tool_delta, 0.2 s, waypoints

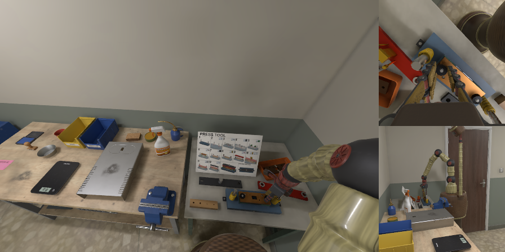R 446 819 289, 0 100 0, -77 0 -64, 27. Base. Camera 1753, 0 68 73, 100 0 0

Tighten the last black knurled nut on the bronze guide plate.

R500500499501501555489 B500500500
